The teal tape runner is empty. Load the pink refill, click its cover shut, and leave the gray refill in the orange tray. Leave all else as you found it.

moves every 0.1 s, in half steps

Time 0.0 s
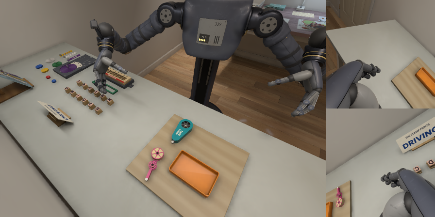C547 R447591379563545437423542452096t515488623i521606624m504606625r487607622l472604602e436607487 L596586346420557483459469586096t515512623i521394624m504394625r487393622l472396602e668612406

hold
B505500494
B517500480
R497502499 B529499466
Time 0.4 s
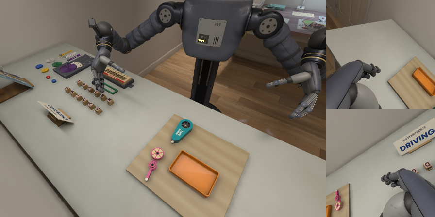C547 R442590380561545434421541455096t515488623i521606624m504606625r487607622l472604602e436607487 L590586342419557485463469588096t515512623i521394624m504394625r487393622l472396602e665612401

L493504492 B532499463
B523499474
hold
R508492508 L509494511
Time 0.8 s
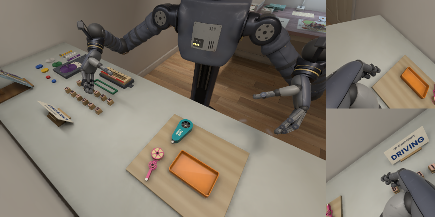C547 R432591380557545431418542460096t515488623i521606624m504606625r487607622l472604602e434607488 L577586331419558491468469590096t515512623i521394624m504394625r487393622l472396602e655612384

hold
hold
R496504495
hold
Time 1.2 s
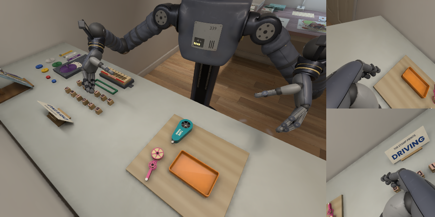C547 R433591379557545431418542460096t515488623i521606624m504606625r487607622l472604602e434607488 L578586332419558491468469590096t515512623i521394624m504394625r487393622l472396602e656612385

hold
hold
hold
L499500498
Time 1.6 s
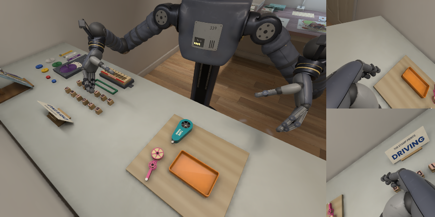C547 R433591380557545431418542460096t515488623i521606624m504606625r487607622l472604602e434607488 L578586332419557491468469590096t515512623i521394624m504394625r487393622l472396602e656612385

hold
Li499500500m500513500r500505501
Li496500500m500539491r500528499l501515506
Li495500500m501555468r501559478l505546502
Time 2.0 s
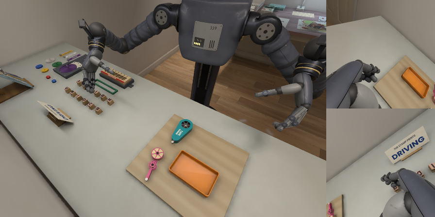C547 R433591380557545431418542460096t515488623i521606624m504606625r487607622l472604602e434607488 L578586332419557491468469590088t515512623i518395624m504424620r487415622l473407607e656612385

Li496500500m502544454r502557452l507562477
Lm502520462r503531449l505544453
Lm501505481l502515461
Ll500500480
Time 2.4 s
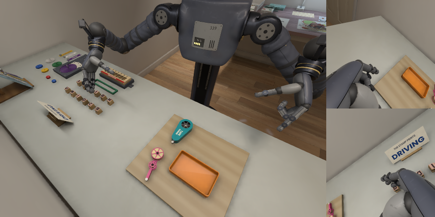C547 R433591380557545431418542460096t515488623i521606624m504606625r487607622l472604602e434607488 L578586332419557491468469590072t515512623i516395624m506456575r490460568l478461564e656612385

hold
Lr500500499l501500498
Ri501500500r500495501 Ll501500499
Rm501500500r500472499l501485506
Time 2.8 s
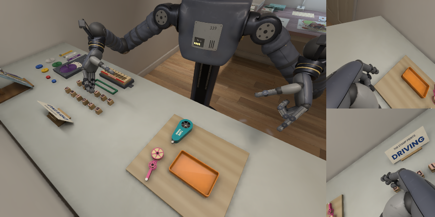C547 R433591380557545431418542460096t515488623i522605624m504606625r487602622l472604603e434607488 L578586332419557491468469590072t515512623i516395624m506456575r490460566l479461560e656612385

Ri502500500m502500500r501441477l505454502
Rr502443452l507438477
Rr504469449l505456453
Rl502485461
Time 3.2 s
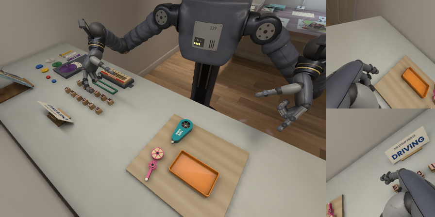C547 R433591380557545431418542460096t515488623i523606624m506606625r490539572l478538571e434607488 L578586332419557491468469590072t515512623i516395624m506456575r490460566l479461560e656612385

Rl501500480
Rr500501497
R504500505504498494500t500506501i500490501m500493500l501500497 L498500501t500494501i499511501
R516502517514494477500t500512501i500485501m500488500 L496502502t500488501i499516501
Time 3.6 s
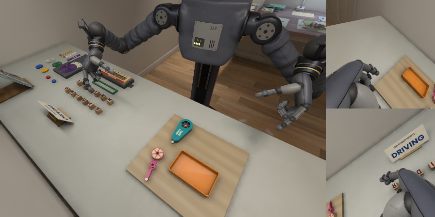C547 R434591381559544433421546460093t515492624i523598626m506602625r490540566l479539560e433607488 L578586332419557491468469590064t515508624i515402625m506456575r490460566l479461560e655612385

R529500533523490458500t500512501i500487500m500488500 L492502501497502499500t500487501i500509501
R543490551533484440500t500512500i501496500m500488500 L491502499497504499500t500494500i500505500
R553476564538478432500t500505500i501497500m500495500 L489502500t500495500
R557460574539474429500t500501500i500499500m501500500 L487504501497504499500t500491501i500510501m500500499r500500499l500500499
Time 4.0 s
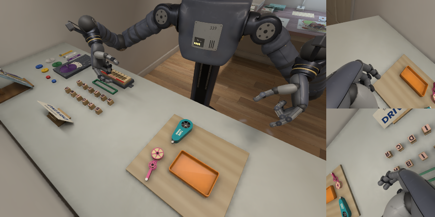C547 R445587393583526451456584469070t515504624i524589625m506590625r490540566l479539560e430602488 L575587332419558492470470591049t515497624i515411625m506456575r490460566l479461560e655612384

R557448574541474426500t500508500i499494500m500497500r500500499l500500499e481458510 L487504501497504499500t500498500i500501500r501500500
R554442566542478426500t500502500i500499500m500498500r500500501l500499500e483458516 L485504500497504499500t499500500i500498500
R549446553545484427500t500510500i500495500m500494499r500500499l500500499e491474508 L483504501497506499500t500502499
R543456530548496430500t500498500i500501500m500499500r500500501l500500501 L483504501497506497500
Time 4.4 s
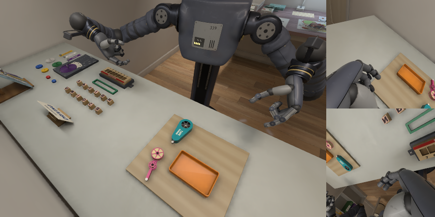C547 R457574407593489465511599497060t515511625i524585625m506586625r490540565l479539559e427595491 L572588333419559494473473592047t515495624i515411626m506456574r491460566l479461559e654612383

R539466505551506431500m500501500 L480506500497506497500
R539476484554514434500 L478506500497506499500
R536486467556520437500m500501500 L477508501496506500500r499500500
R535496455556524442500l500500499 L474508500495508498500
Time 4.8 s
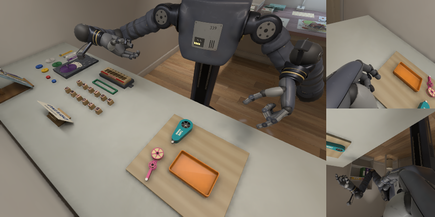C547 R464568401575466444557576530066t515506624i523587625m506588625r490540566l478539560e428596492 L567590333420560496477476594047t515496624i515411626m506456574r490460566l479461559e653612382

R532502447556526444500 L472506501495508498500
R530506444558528443500 L472506501495508498500
R528506443558528441500 L472508501495508498500
R525508442555528440500 L472508501495508498500
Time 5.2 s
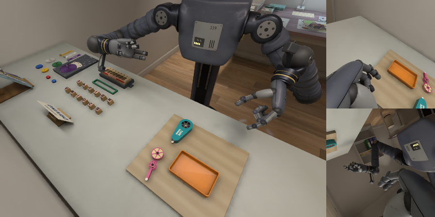C547 R470569387546469416588527539066t515506624i523587625m506588625r490540566l478539559e429597493 L561591333421561499483480597047t515496624i515411626m506456574r490460566l478461559e650612379

R523508442553530441500 L472508501495510498500
R522506443550530438500 L472508501495508498500
R519504447547528437500 L472508501497508497500
R514500451546528433500 L472508501496508495500
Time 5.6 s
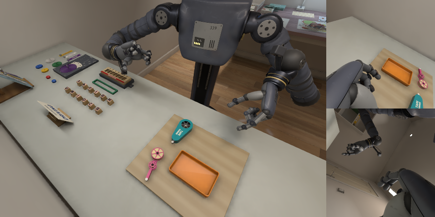C547 R473571375516491402594470518066t515506624i523587625m506588625r490540566l478539559e430599493 L555593333422563502489484598047t515496624i515411626m506456574r490460566l478461559e647613376

R508498453542528430500 L470508502495508498500
R505494456539530429500 L470508502495508498500
R501492461538530430500 L472508501495510498500
R495490463536530431500 L471508499495510498500
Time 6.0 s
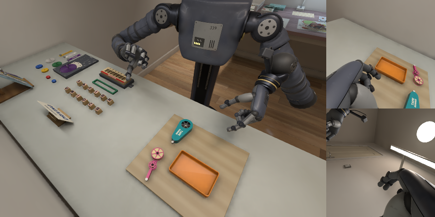C547 R473571365497519402564425484066t515506624i523587625m506588625r490540566l478539559e430601488 L548595333424565504496488599047t515496624i515411626m506456574r490460566l478461559e643614374

R494490466537530432500 L471508499495508498500
R495494467542530439500 L472508501495508498500
R498498470548528449500e483486418 L473508503495508498500
R504502472554522464500 L474508500495508498500
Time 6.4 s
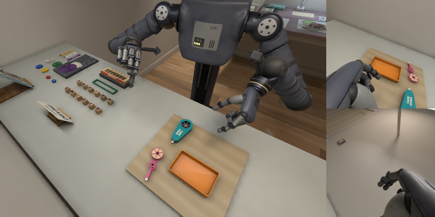C547 R472572359492553416521418447066t515506624i523587625m506588625r490540566l478539559e428601474 L542597334425566506502492600047t515496624i515411626m506456574r490460566l478461559e639615372

R509506475559512481500 L476512499495508498500
R515508474563500500500 L478514500495508498500
R525510472565484510500 L481514501495508498500
R538516462564466512500 L485516500495508498500
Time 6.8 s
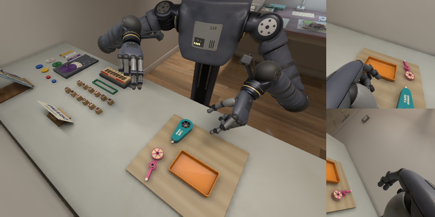C547 R476576353494586449525452416066t515506624i523587625m506588625r490540566l478539559e424587452 L537600334427568508508496600047t515496624i515411626m506456574r490460566l478461559e636617371

R553528451562454508500 L487518499497508497500
R568552441559446501500 L489518500497508497500
R579574436552444495500 L494518500497506497500
R584592441543450488500 L496518500497506499500
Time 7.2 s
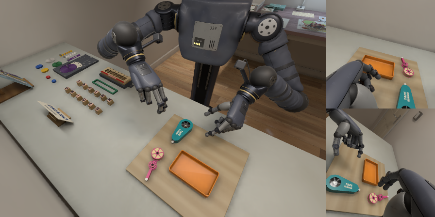C547 R492590342506599490560488421066t515506624i523587625m506588625r490540566l478539559e433580427 L535604334429570510513498599047t515496624i515411626m506456574r490460566l478461559e636618372

R580596453537460484500 L498514501497506499500
R571592468529468486500 L498512501497504499500
R561576479521474489500 L500512500497502499500
R547558489516482491500 L500510500497502499500
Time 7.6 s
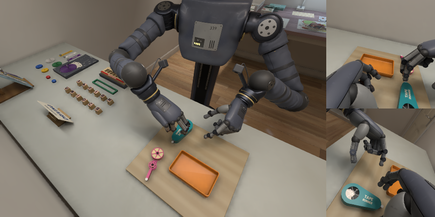C547 R508608336515598514576497435066t515506624i523587625m506588625r490540566l478539559e448587412 L535607334430571511516500599047t515496624i515411626m506456574r490460566l478461559e637618374

R534538494510490493500 L501506502
R516518497 L501502502500502500500
hold
R498500501500500500500
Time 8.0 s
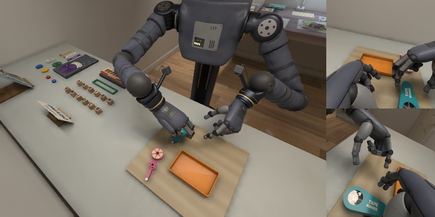C547 R511612336517597517578498438066t515506624i523587625m506588625r490540566l478539559e452589409 L535608334430571512517500599047t515496624i515411626m506456574r490460566l478461559e638618374

hold
hold
R510512513
R521526524
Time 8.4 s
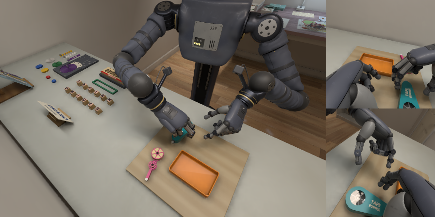C547 R513614338517597518578498438066t515506624i523587625m506588625r490540566l478539559e452590410 L535608334430571512517500599047t515496624i515411626m506456574r490460566l478461559e638618374

R520532522499498498500
R513534516
R506532508
R501528502
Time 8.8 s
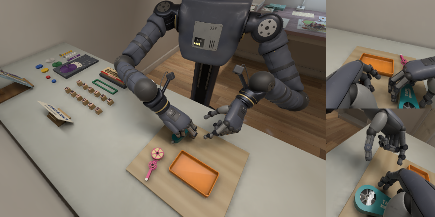C547 R515621341517597517579497438066t515506624i523587625m506588625r490540566l478539559e451595413 L535608334430571512517500599047t515496624i515411626m506456574r490460566l478461559e638618374

R500516500
hold
hold
R500504500
R500506500
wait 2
R500500500t500505500i500495500m500495500
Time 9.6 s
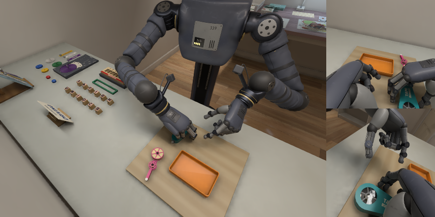C547 R515622341517597517579497438066t515506624i523587625m506587625r490540566l478539559e452596413 L535608334430571512517500599047t515496624i515411626m506456574r490460566l478461559e638618374

R500494500
R500492500t500505500i500495500m500495500
Rt500504500i500495500m500495500
R500498500t500504500i500495500m500495500
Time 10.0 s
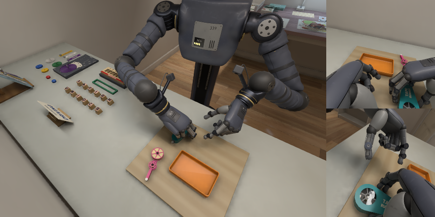C547 R515621340517597518579497438055t515512624i523581625m506581625r490540566l478539559e452596413 L535608334430571512517500599047t515496624i515411626m506456574r490460566l478461559e638618374

Rt500504500i500495500m500495500
Rt500504500i500495500m500495500
Rt500504500i500495500m500495500
Rt500499500i501500500m500495500
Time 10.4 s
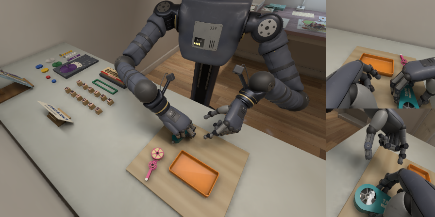C547 R515621340517597518579497438046t515514625i523576626m506575625r490540566l478539559e452596413 L535608334430571512517500599047t515496624i515411626m506456574r490460566l478461559e638618374

Ri500501500m500495500
Rt500506499i500496499m500499499r500500499
R500498500500502500500t501519497i499491498m500495498r500500497l501501498
R500488500500512500500t502529494i499487498m500490497
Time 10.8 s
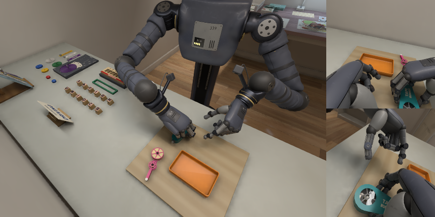C547 R515621340518597518578497438044t515515624i524575625m506573625r490540565l478539559e452596413 L535608334430571512517500599047t515496624i515411626m506456574r490460566l478461559e638618374

R500478500498524501500t502530493i499486497m500488496r500500497l501501497
R498482501498538501500i498484497m499486496r500500497
R501492502500550500500i498483497r500500497l500500498
R501498502500556500500t503529493r500500497l500500498
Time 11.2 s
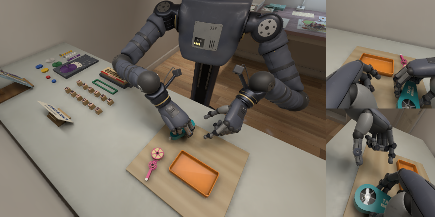C547 R515618340521597512559497419042t515516624i523575625m506573625r490540561l479540555e448596417 L535608334430571512517500599047t515496624i515411626m506456574r490460566l478461559e638618374

R500500500500556500500r500500497l500500498
R500500500502556499500 L500500500
R503500501502556499500m500487496r500501497l500501498 L496502502
R501500502500556500500 L486508508
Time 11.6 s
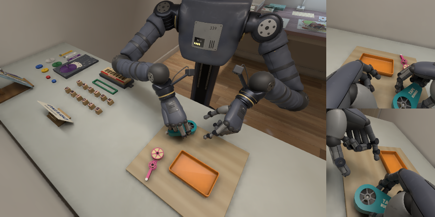C547 R515618340524597502520497402042t515516624i523575626m506572625r490541558l479540553e447598419 L535608334430571512517500599047t515496624i515411626m506456574r490460566l478461559e638618374

R500502500500554500500 L475512517498498501500
R502512499500542500500r499501499l500501499 L472514521
R502522499500528500500 L475514517
R500516500500514500500 L485508511
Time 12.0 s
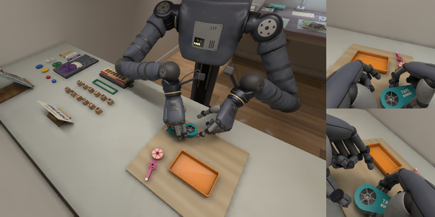C547 R515621340524597494488497401042t515516624i524574626m506572625r490542557l478542551e450602418 L529611338430571511516501599047t515496624i515411626m506456574r490460566l478461559e633622375

Rr500501499
L498500501
hold
Rt503523496i499488498m500490497 L498502501
R500502500t501508499i500496499m500497499 L490514502500498500500
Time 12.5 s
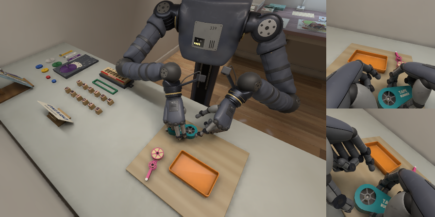C547 R515621340524597494486497401042t515516624i524575626m506572625r490543556l478542551e450602419 L528611338430571511516501599047t515496624i515411626m506456574r490460566l478461559e632623375

Rt500499500i500501500m500501500 L480526504500496500500
Rt500498500i500502500m500502500 L479532502
Rt500497500i500503500m500503500 L484534503502498499500
Rt500497500i500504500m500504500 L490532502e500508511
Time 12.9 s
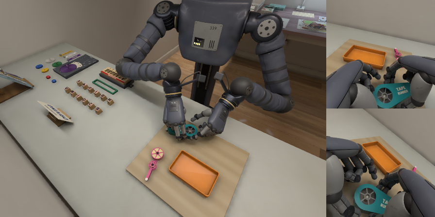C547 R515621339524597494486497401048t515513624i524577626m506575625r490543556l478542551e450602419 L524618339430571510514501599047t515496624i515411626m506456574r490460566l478461559e629626378

R500502500t500491500i500511500m500512500r500499504l501498503 L494526502
Rt500493500i500509500m500511500l500499503 L498514501
Rr500500505l500498505
Rt500499500r500499505l500499503
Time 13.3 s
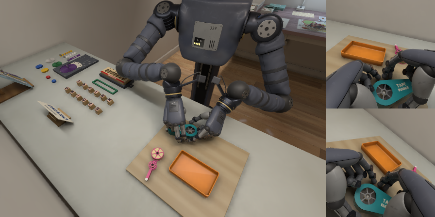C547 R515622339524597494486497401066t515506624i524587626m506587625r490542560l478540555e450602419 L524621339430571510514501599047t515496624i515411626m506456574r490460566l478461559e629627379

Rr500500503l500500503
Rr500500502l501500502 Lt500494501i500503500
R503498501t500501500r500500502 L501500502500502500500i500504500
R503498503r500499503l501500501 L501502502500504500500i500504500
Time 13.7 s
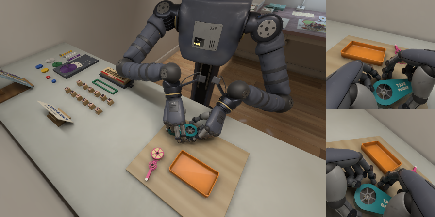C547 R516622340524597494486497401067t515505624i524587626m506587625r490541564l479540558e450602419 L524621339430571510515500599041t515491625i515413626m506456574r490460566l478461559e629627379

R503500503r500499501l500500501 Lt499497500i500504500
Rr500499501 Li500504500
Rl500499501 Lt500498500i500504500
Lt500497500i500505500
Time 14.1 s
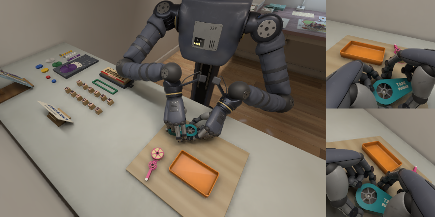C547 R516622340524597494486497401066t515506624i524587626m506587625r490540566l478539559e450602419 L524622339430571511516500599036t515488625i515418626m506456574r490460566l478461559e630626379

Li500505500
Lt501494499i501507499
Lt502476495i503524495m500500498r500499498l501500498
Lt504459489i505539488m500500497r500500497
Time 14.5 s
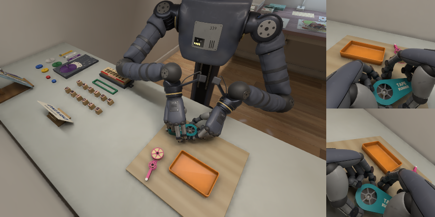C547 R516622340524597494486497401066t515506624i524587626m506587625r490540566l478539560e450602419 L524622339430571511516500599033t515487624i515421625m506456573r490460566l479461559e630626379

L500490500t504455485i505543484m500500497r500500497l501499497
L500484500t504453484i505545482m500500497r500500497
L498488501t505453483i503545482m500500497r500500497l501500498
Lm500500497r500500497l500500498
